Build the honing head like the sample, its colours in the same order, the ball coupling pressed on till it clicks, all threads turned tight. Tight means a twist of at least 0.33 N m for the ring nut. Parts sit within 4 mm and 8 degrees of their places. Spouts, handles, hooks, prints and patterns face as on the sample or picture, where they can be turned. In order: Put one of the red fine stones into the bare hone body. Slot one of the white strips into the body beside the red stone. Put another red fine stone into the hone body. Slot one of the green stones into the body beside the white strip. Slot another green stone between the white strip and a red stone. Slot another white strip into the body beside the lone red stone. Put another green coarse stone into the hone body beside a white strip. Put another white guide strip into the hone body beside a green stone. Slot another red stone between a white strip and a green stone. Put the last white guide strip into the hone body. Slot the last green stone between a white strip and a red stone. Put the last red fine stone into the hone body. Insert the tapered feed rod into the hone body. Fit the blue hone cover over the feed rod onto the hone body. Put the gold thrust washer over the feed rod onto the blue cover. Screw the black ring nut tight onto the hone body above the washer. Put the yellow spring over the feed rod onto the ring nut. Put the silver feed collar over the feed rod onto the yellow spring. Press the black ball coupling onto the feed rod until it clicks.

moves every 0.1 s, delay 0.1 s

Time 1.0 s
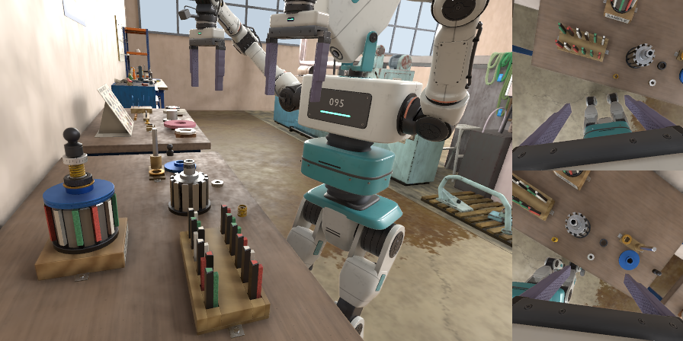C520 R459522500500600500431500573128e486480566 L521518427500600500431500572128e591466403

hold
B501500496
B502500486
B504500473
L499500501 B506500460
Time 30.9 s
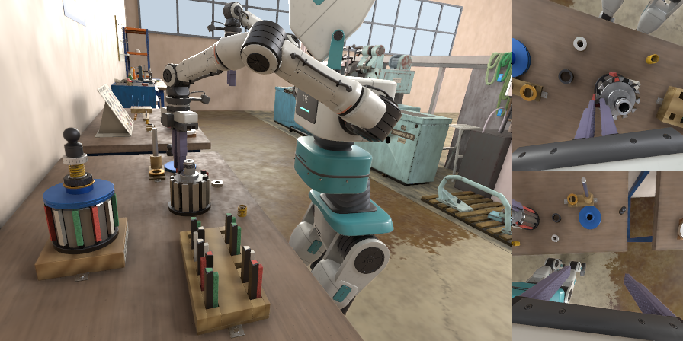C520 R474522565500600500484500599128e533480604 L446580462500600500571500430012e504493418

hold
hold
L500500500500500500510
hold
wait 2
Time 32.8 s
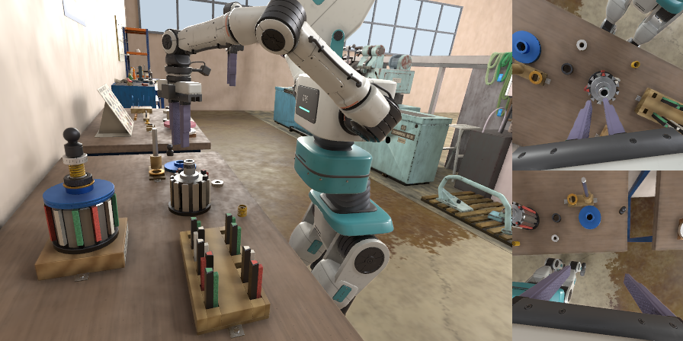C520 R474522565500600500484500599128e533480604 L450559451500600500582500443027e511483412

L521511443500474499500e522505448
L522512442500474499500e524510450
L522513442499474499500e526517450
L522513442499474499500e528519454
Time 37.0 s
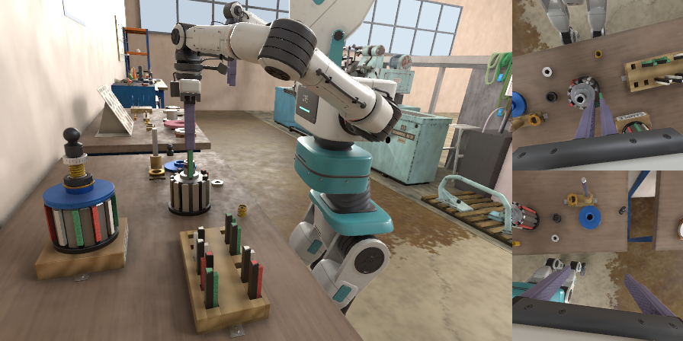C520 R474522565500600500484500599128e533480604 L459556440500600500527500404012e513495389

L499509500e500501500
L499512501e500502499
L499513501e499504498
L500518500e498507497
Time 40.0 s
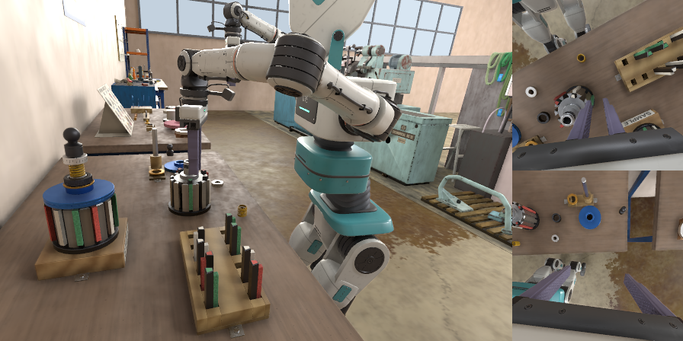C520 R474522565500600500484500599128e533480604 L465570431499600500497500400027e518502378

L536508452500547499500e543514462
L535507452500547499500e545514467
L532506457500543499500e542515474
L527506463500536499500
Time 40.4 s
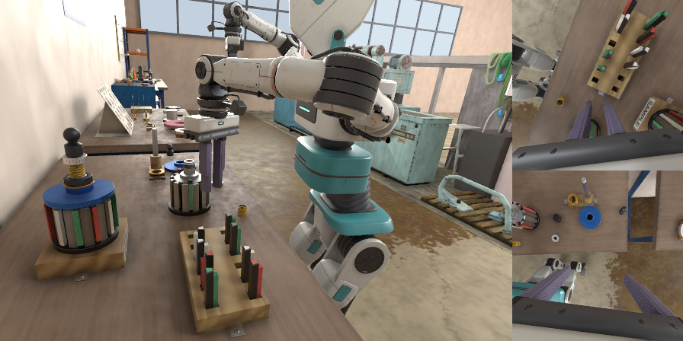C520 R474522565500600500484500599128e533480604 L479573410499600500434500425027e537508361

L521505471499528500500
L515506479499521499500
L509510488500513499500
L503516495
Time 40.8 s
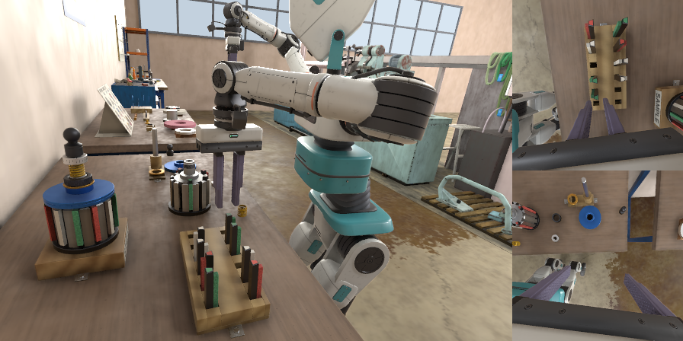C520 R474522565500600500484500599128e533480604 L489576397500600500408500462027e551514354

L501516499499501500481
L500510500
L500504500
hold
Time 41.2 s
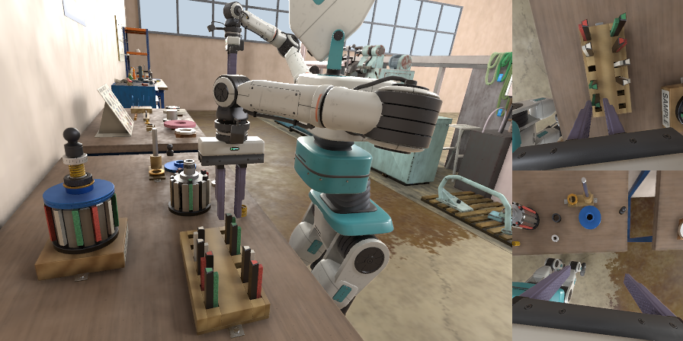C520 R474522565500600500484500599128e533480604 L490582395500600500406500466023e552516353

hold
hold
L500501500500500500495
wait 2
L500495500
L500488500
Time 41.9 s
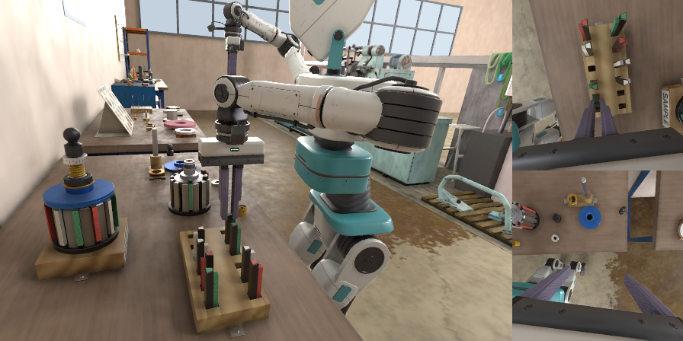C520 R474522565500600500484500599128e533480604 L490582395500600500406500466012e552516353

L499480500
L499476501
L497478508
L494481516e486486507
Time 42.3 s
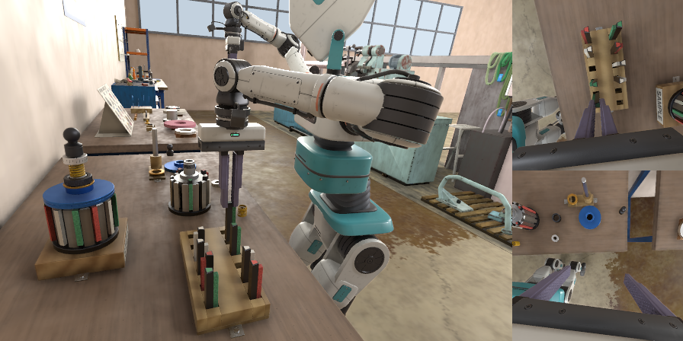C520 R474522565500600500484500599128e533480604 L490573396500600500406500466012e552514353

L489482529500501499500e476482512
L484480540500502500500e467480518
L481477547500502500500e463478523
L480476550501502501500
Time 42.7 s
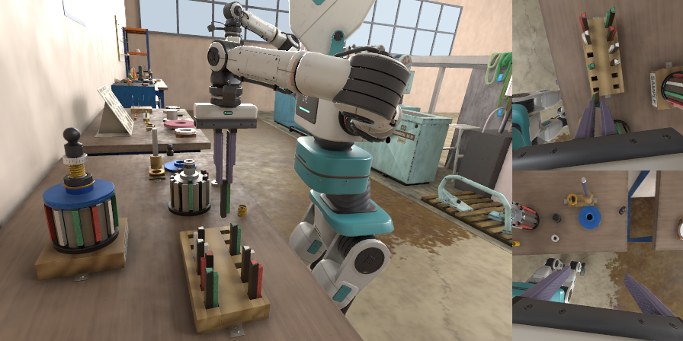C520 R474522565500600500484500599128e533480604 L484565410500600499405500468012e541507359

L480478552501502501500
L480480553500502500500
L480484554500502500500
L480489553501502501500e469486541
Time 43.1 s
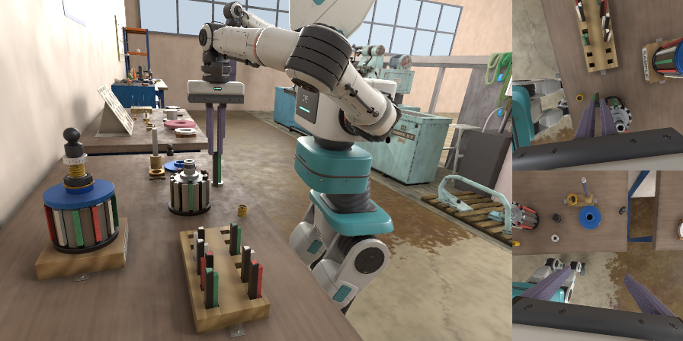C520 R474522565500600500484500599128e533480604 L476555433501600499404501471012e524498374

L482494547501502501500e475489538
L485498539
L489502527
L493505516
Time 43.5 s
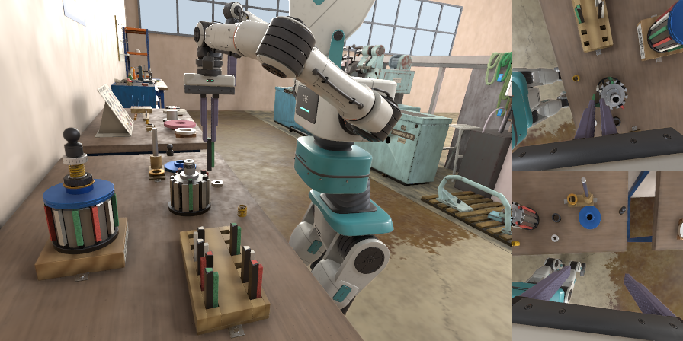C520 R474522565500600500484500599128e533480604 L469553453500600500404500473012e513494391

L497506507500501500500
L499506502500501500500
L500504500
hold
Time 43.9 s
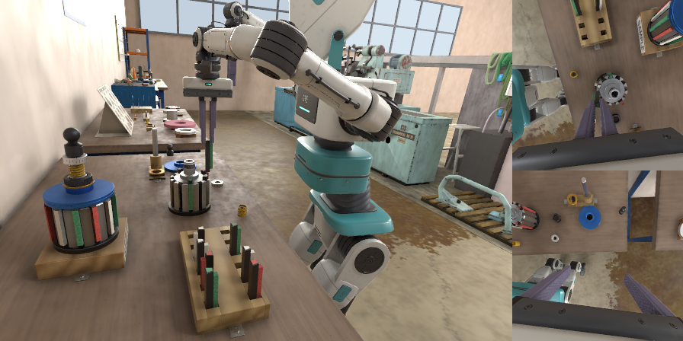C520 R474522565500600500484500599128e533480604 L468556456500600500404500473012e510495395

hold
hold
L500504500
L499509499
L499511499
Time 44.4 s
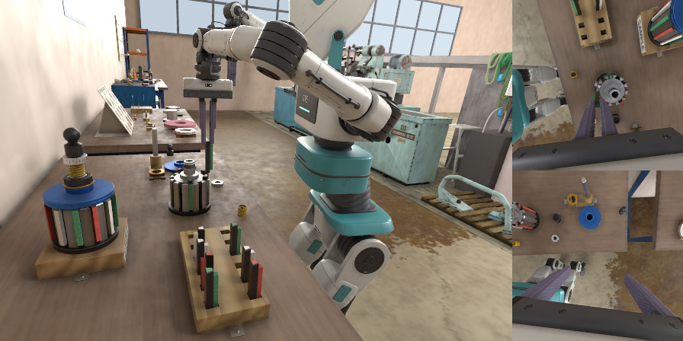C520 R474522565500600500484500599128e533480604 L468557456500600500404500473012e510495394

L500512500
L500518500
L500524500
L500529500
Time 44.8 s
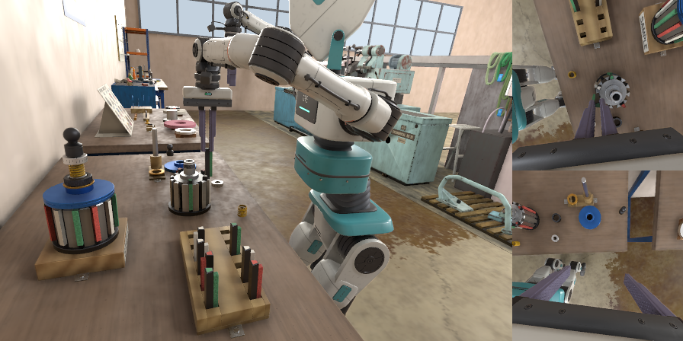C520 R474522565500600500484500599128e533480604 L467563456500600500404500473012e509498393

L500532500
L501529500
L500522500
L500514500
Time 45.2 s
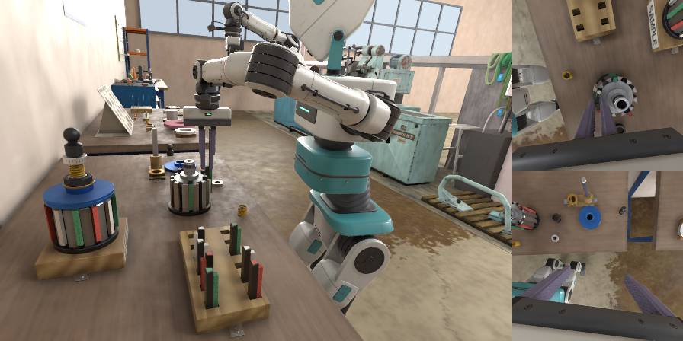C520 R474522565500600500484500599128e533480604 L468577456500600500404500473012e507504392

L500508500
hold
L500500500
hold
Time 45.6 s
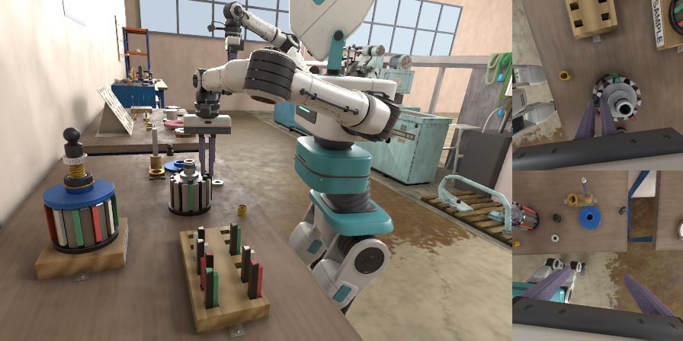C520 R474522565500600500484500599128e533480604 L467581456500600500404500473012e506506392

hold
L500500500500500500510
hold
hold
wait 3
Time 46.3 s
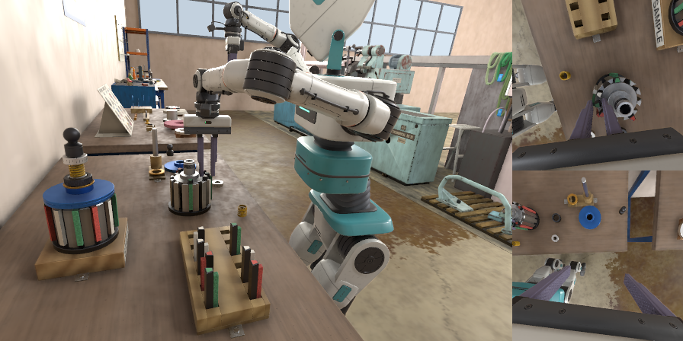C520 R474522565500600500484500599128e533480604 L467581456500600500404500473022e507506392

L500497500
L500491500e502492501
L500483500
L501476499
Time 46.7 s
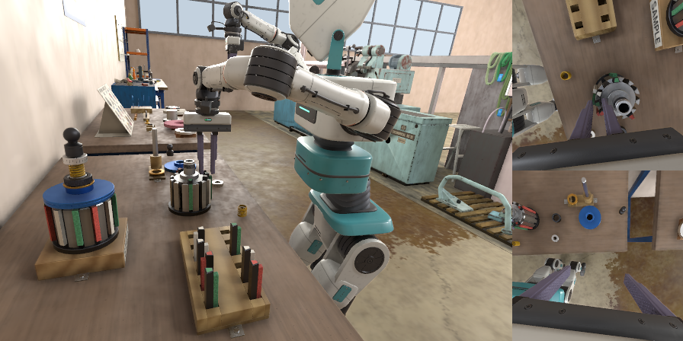C520 R474522565500600500484500599128e533480604 L467578456500600500404500473022e507505392

L505477493500500500505
L513485483500499500500
L521493471
L527500458500499499500
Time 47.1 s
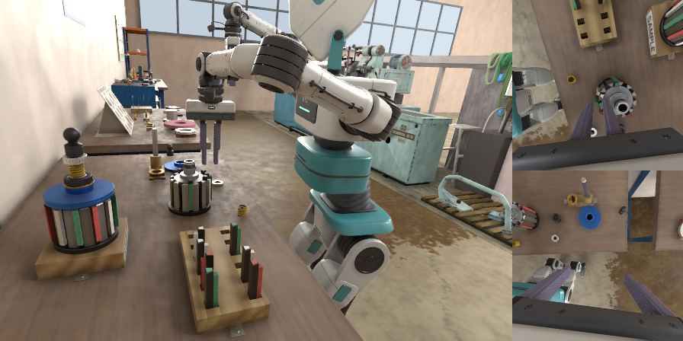C520 R474522565500600500484500599128e533480604 L471570451500600500404500473024e511501389

L525504448500498499500
L519505442e540509458
L512506439500498500500e541510464
L504506438
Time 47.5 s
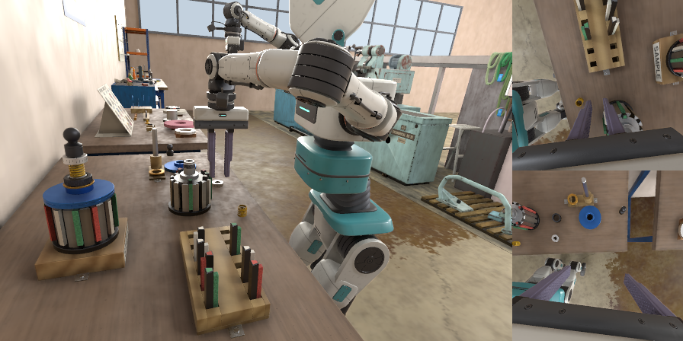C520 R474522565500600500484500599128e533480604 L480572427499600501404500471027e525504370

L498505437499498499500
L495505436499498499500
L495506439
L496505443499498500500e521507490
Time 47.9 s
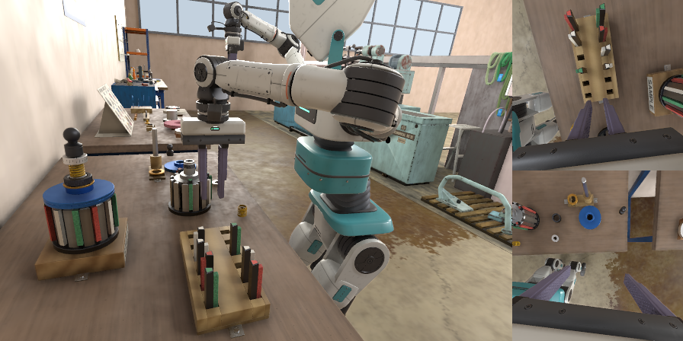C520 R474522565500600500484500599128e533480604 L479574399500600501405500468027e541510358

L496505452
L497505465499499500500
L498510479
L498516491
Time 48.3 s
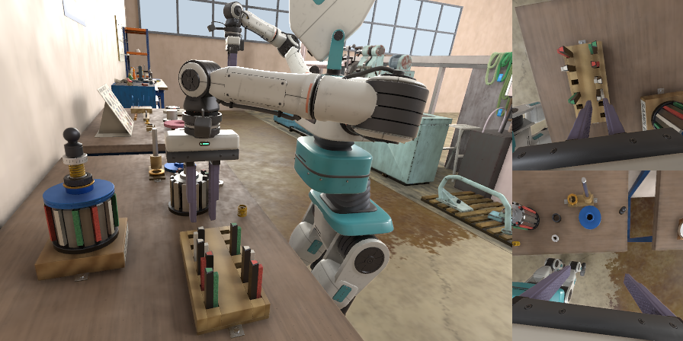C520 R474522565500600500484500599128e533480604 L478577380500600501406500466027e548513355

L499516498499500500480
L500510500
L500504501
hold
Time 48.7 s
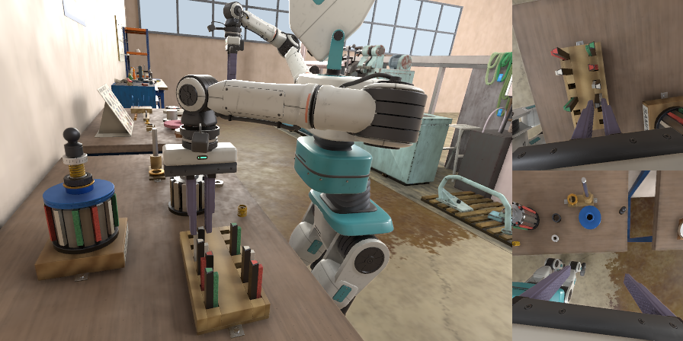C520 R474522565500600500484500599128e533480604 L477582379500600500406500466012e548515354

hold
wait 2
L500494500
L500487500
L499480500
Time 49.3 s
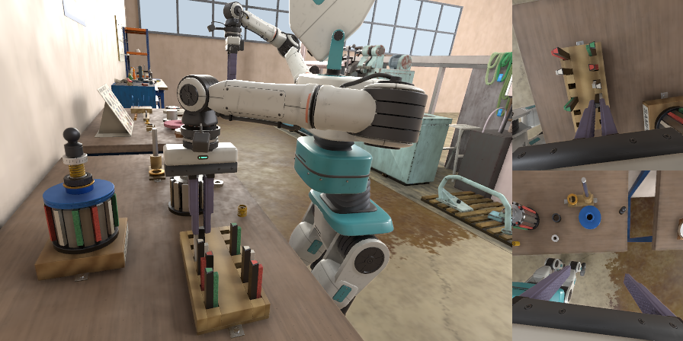C520 R474522565500600500484500599128e533480604 L477581379500600500406500466012e548515354

L499476502
L496479509500502500500
L491484519500504500500
L484485532500507500500e477486512
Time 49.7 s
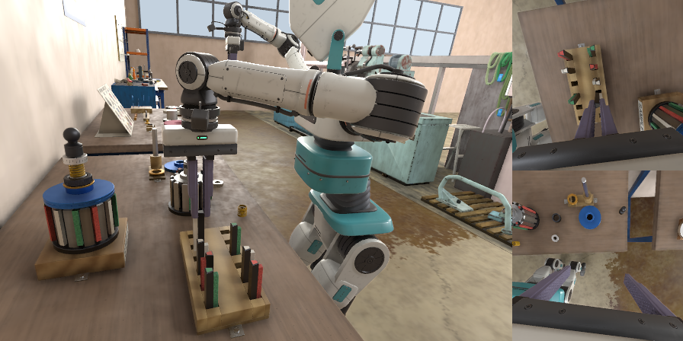C520 R474522565500600500484500599128e533480604 L477572381500600500406500467012e547513355

L479484543500510500500e469483518
L476483550500511500500e464484523
L474482553500512501500e463485527
L474481554500513501500e462486532
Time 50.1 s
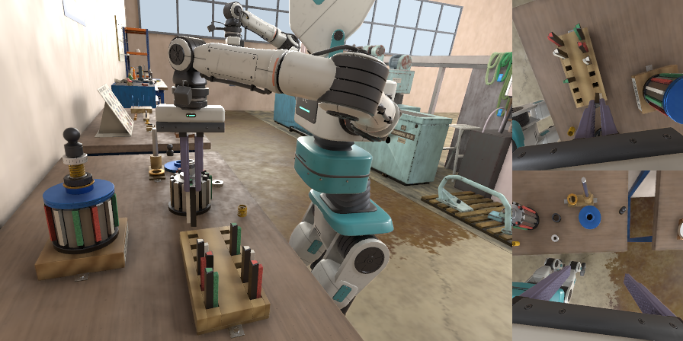C520 R474522565500600500484500599128e533480604 L468566398501600500402501480012e534506363

L474481555501512500500e464487536
L474483555501512501500e465487540
L474485555500513501500
L474487555500513501500
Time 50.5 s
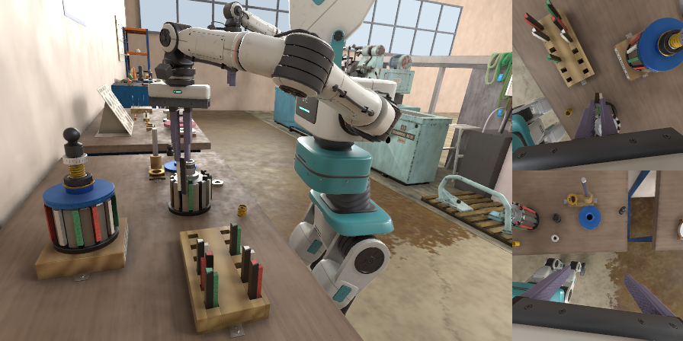C520 R474522565500600500484500599128e533480604 L456557426501600500400501502012e514499385

L474491554500512501500
L476495548500511501500
L480498541500509501500
L486502529501506501500
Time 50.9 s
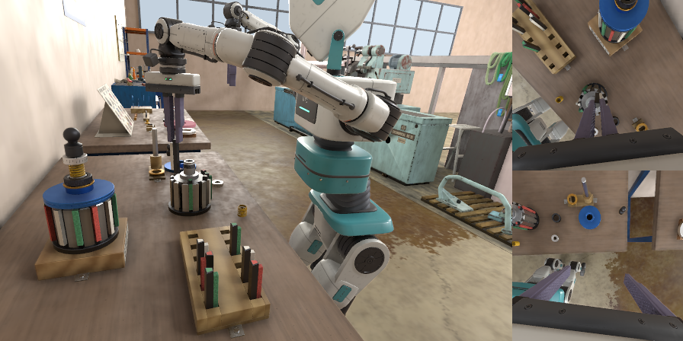C520 R474522565500600500484500599128e533480604 L447553447501600500402501518012e505499402

L491505517501504501500
L495506507
L498506502500501500500
L500504500
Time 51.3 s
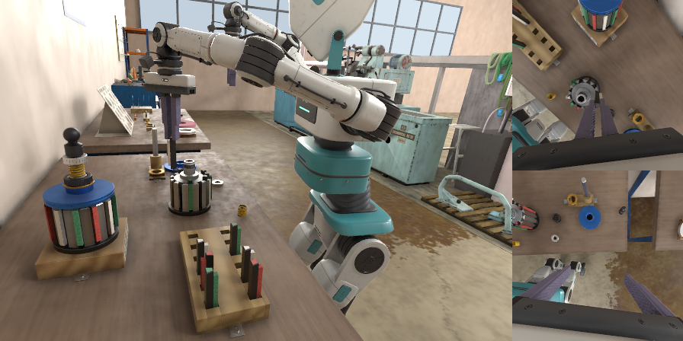C520 R474522565500600500484500599128e533480604 L442555456500600500403500525012e502500411

hold
hold
L500504499
L500509498
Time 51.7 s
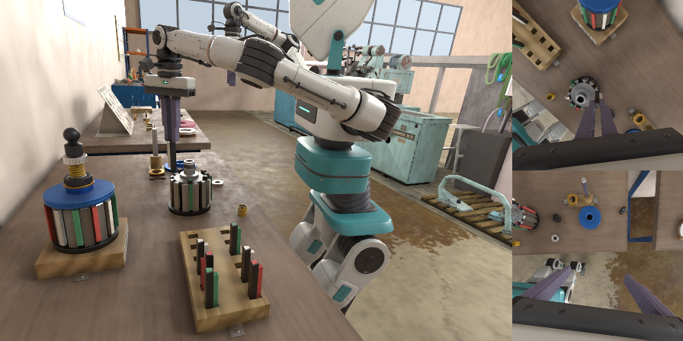C520 R474522565500600500484500599128e533480604 L442556456500600500403500525012e501501411

L500511498
L500513499
L501518500
L501523501
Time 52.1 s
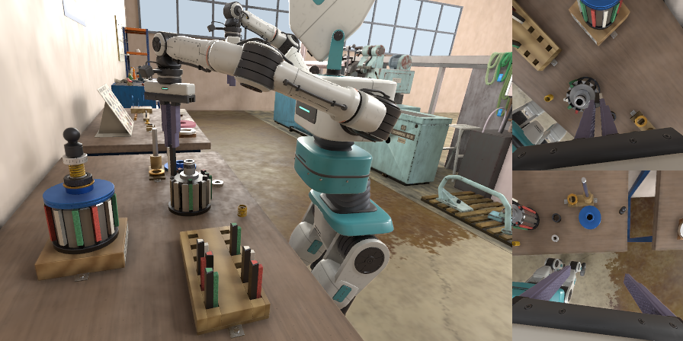C520 R474522565500600500484500599128e533480604 L442561455500600500403500525012e501503409

L501529501
L500532500
L500529501
L500522501
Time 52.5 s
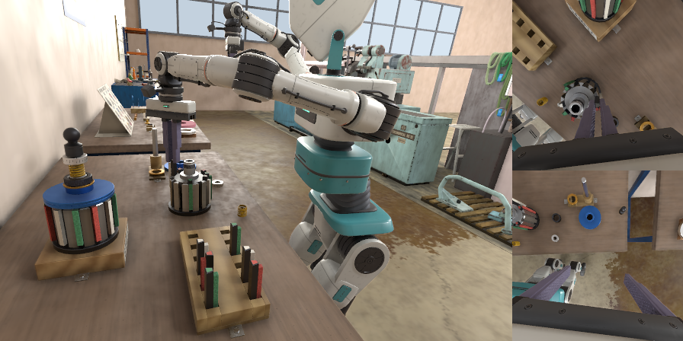C520 R474522565500600500484500599128e533480604 L442575456500600500403500525012e500510407

L501514500
L501508500
L500503500
hold
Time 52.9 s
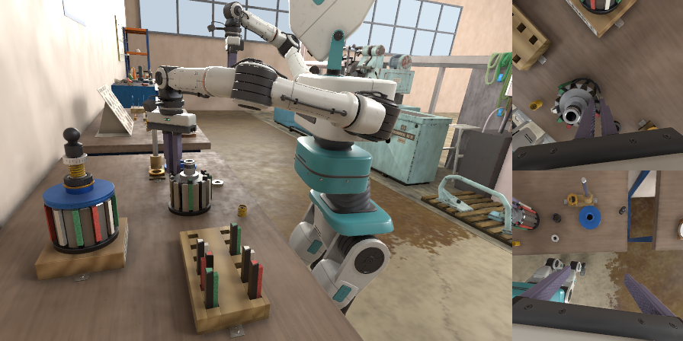C520 R474522565500600500484500599128e533480604 L443581456500600500403500525012e499512406

hold
L500502500500500500510
hold
hold
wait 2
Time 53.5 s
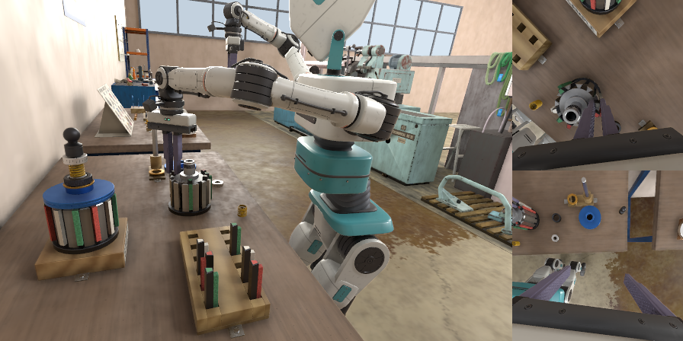C520 R474522565500600500484500599128e533480604 L443581456500600500403500525022e499512406

hold
L500499500
L500494500e501494501
L500486500e502491501
L500474500e501488504
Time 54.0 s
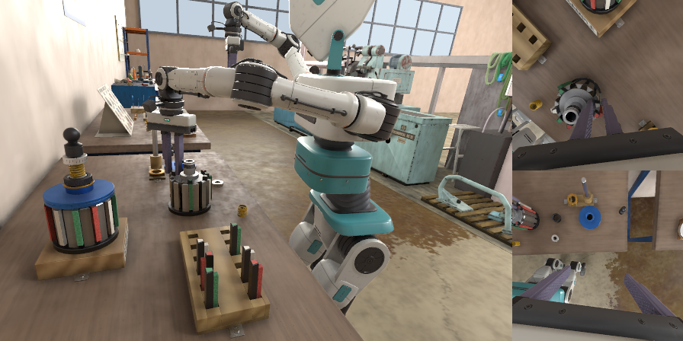C520 R474522565500600500484500599128e533480604 L443579456500600500403500525022e500510407

L500465500e503483505
L501461498500499500500
L505464494500498500500
L512474485500496500500
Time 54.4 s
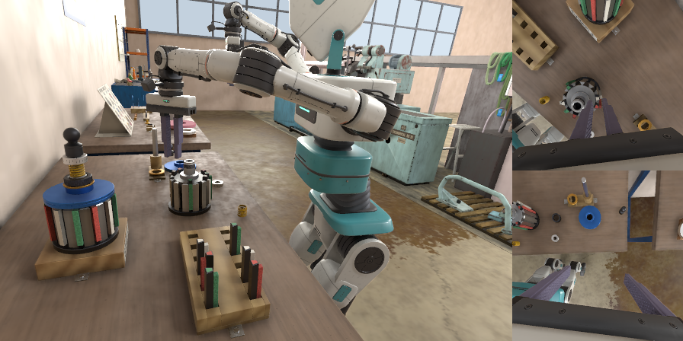C520 R474522565500600500484500599128e533480604 L443566455500600500403500525022e501504408

L519484475500494500505
L527495463500491499500
L533504455500489499500
L536509452500488499500
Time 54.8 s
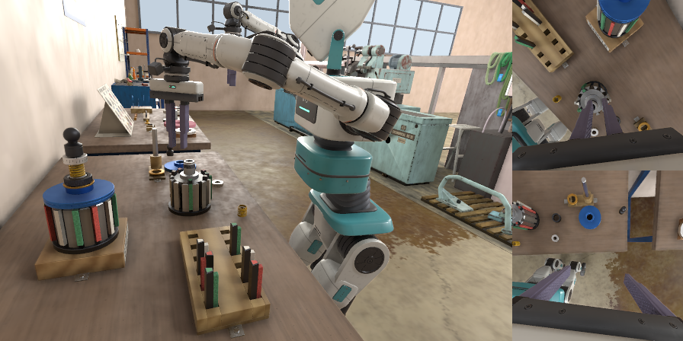C520 R474522565500600500484500599128e533480604 L451558444500600500401499516027e507500395

L537511451500488499500e536504452
L536512451500488499500e540505456
L536512452500488499500
L537511451500488499500
